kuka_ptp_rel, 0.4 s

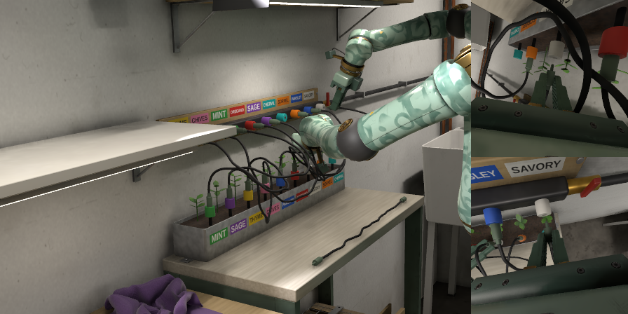R joints 119 43 -122 86 -118 73 -158, 618 -325 1139, 46 -16 -87, 0 -98 18, 12. L joints 62 -4 -65 53 -128 31 -20, 628 -159 1020, 52 -73 -45, 81 58 -1, 12. Torso joints 407. Base. Camera -202 1384 1362, 57 -80 -20, -82 -57 -4

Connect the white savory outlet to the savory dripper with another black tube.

R: PTP_REL {A1 -0.51, A2 -0.85, A3 0.25, A4 -1.43, A5 0.44, A6 -0.15, A7 -0.52}
R: GRIP(0.5)
L: PTP_REL {A1 -0.30, A2 -0.28, A3 0.02, A4 -1.06, A5 1.38, A6 -0.74, A7 -1.47}
L: GRIP(0.0)
